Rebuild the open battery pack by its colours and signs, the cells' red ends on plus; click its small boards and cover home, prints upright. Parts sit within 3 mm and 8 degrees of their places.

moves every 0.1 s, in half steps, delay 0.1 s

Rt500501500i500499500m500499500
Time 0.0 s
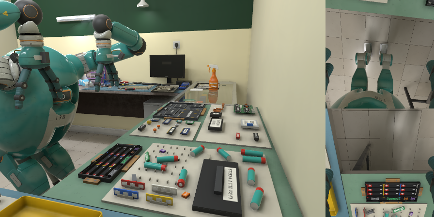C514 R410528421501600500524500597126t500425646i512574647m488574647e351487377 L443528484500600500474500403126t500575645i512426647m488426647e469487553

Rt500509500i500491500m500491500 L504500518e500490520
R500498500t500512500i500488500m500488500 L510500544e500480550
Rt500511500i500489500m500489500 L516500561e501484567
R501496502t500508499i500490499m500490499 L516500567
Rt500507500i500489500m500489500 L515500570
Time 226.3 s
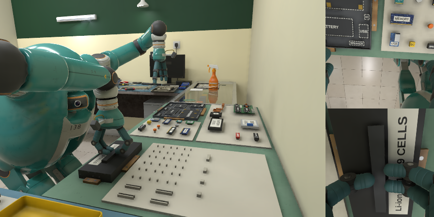C514 R462572417506600499404506528010t500485628i512513630m488513630e431502349 L497528529500600500471500404126t500575645i512426647m488426647e467488596

hold
R500500500501500502500
R500498500
R500496500
hold
Ri500489494m500489494
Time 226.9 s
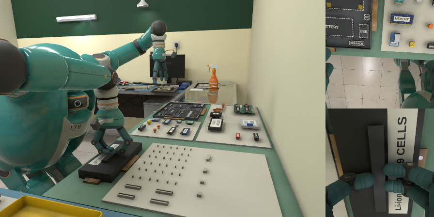C514 R462572417505600499404505528010t500485629i512512631m488512631e431501349 L497528529500600500471500404126t500575645i512426647m488426647e467488596

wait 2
Rt500506497i500494497m500494497
Rt500501500i500499500m500499500
Rt500498500i500502500m500502500
Rt500497500i500503500m500503500
Rt500496499i500504499m500504499
Rt500493500i500508500m500508500
Ri500507500m500507500
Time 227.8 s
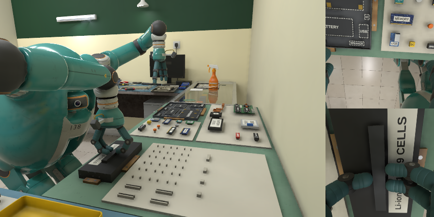C514 R462571417505600499404505528017t500481629i512516631m488516631e431501349 L497528529500600500471500404126t500575645i512426647m488426647e467488596

Rt500496500
Rt500499500
hold
hold
hold
R500492500
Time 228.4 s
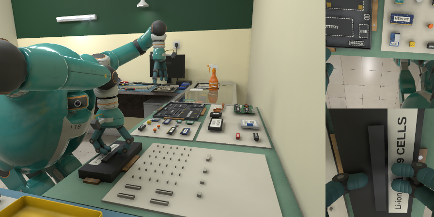C514 R462571417505600499404505528028t500477629i512522631m488522631e431501349 L497528529500600500471500404126t500575645i512426647m488426647e467488596

R500480500
R500460500
R500438500
R500418500
R500406500
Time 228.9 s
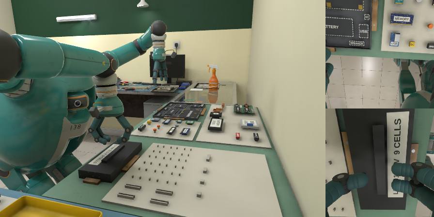C514 R462558417505600499404505528028t500477629i512522631m488522631e429494349 L497528529500600500471500404126t500575645i512426647m488426647e467488596

R500416500
R500440500e492466506
R500468500
R500488500
hold
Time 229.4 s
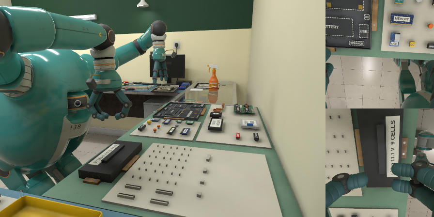C514 R461544417505600499404505528028t500477629i512522631m488522631e427487350 L497528529500600500471500404126t500575645i512426647m488426647e467488596

hold
hold
hold
hold
hold
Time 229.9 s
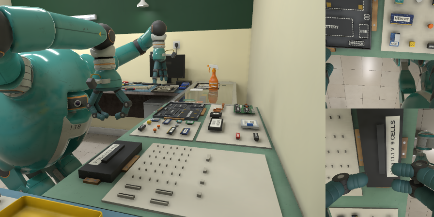C514 R461544417505600499404505528028t500477629i512522631m488522631e427487350 L497528529500600500471500404126t500575645i512426647m488426647e467488596

hold
hold
hold
hold
hold
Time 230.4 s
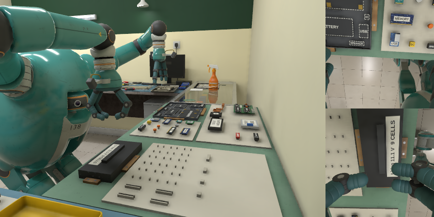C514 R461544417505600499404505528028t500477629i512522631m488522631e427487350 L497528529500600500471500404126t500575645i512426647m488426647e467488596

done
